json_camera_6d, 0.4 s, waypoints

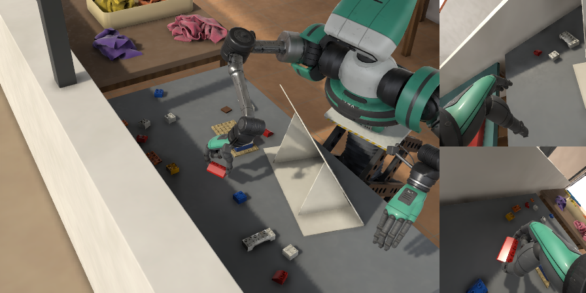R -5 64 1672, -1 78 63, -83 -36 43, 38, tips 15 10 124, 13 82 125, 6 45 63, -10 43 56, -22 41 51. L 449 217 1389, 0 78 63, 72 -44 54, 96, tips 15 12 123, 21 -106 124, 4 -106 125, -13 -107 122, -28 -104 102. Base. Camera 1189, 0 -78 -63
{"right": {"position": [-0.005, 0.064, 1.672], "rotation": [-0.558, 0.518, -0.649, -0.830, -0.355, 0.430], "gripper": 0.038, "thumb": [0.015, 0.010, 0.124], "index": [0.013, 0.082, 0.125], "middle": [0.006, 0.045, 0.063], "ring": [-0.010, 0.043, 0.056], "little": [-0.022, 0.041, 0.051]}, "left": {"position": [0.449, 0.217, 1.389], "rotation": [-0.697, -0.449, 0.559, 0.717, -0.435, 0.545], "gripper": 0.096, "thumb": [0.015, 0.012, 0.123], "index": [0.021, -0.106, 0.124], "middle": [0.004, -0.106, 0.125], "ring": [-0.013, -0.107, 0.122], "little": [-0.028, -0.104, 0.102]}, "base": [0.000, 0.000, 0.000]}

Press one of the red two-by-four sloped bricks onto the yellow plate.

{"right": {"position": [0.015, 0.018, 1.712], "rotation": [-0.922, 0.244, -0.299, -0.386, -0.586, 0.712], "gripper": 0.024, "thumb": [0.016, 0.045, 0.116], "index": [0.019, 0.047, 0.116], "middle": [0.006, 0.044, 0.063], "ring": [-0.010, 0.042, 0.056], "little": [-0.021, 0.041, 0.051]}, "left": {"position": [0.449, 0.217, 1.390], "rotation": [-0.697, -0.454, 0.555, 0.717, -0.437, 0.543], "gripper": 0.096, "thumb": [0.015, 0.012, 0.123], "index": [0.021, -0.106, 0.124], "middle": [0.004, -0.106, 0.125], "ring": [-0.013, -0.107, 0.122], "little": [-0.028, -0.104, 0.102]}, "base": [0.000, 0.000, 0.000]}
